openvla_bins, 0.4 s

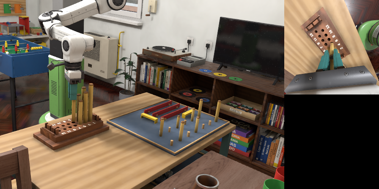R -300 7 1359, -8 94 34, -43 -34 84, 16. Base. Camera 658, 8 -94 -33

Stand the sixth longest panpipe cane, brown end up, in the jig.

126 136 130 128 128 128 1 128 128 128
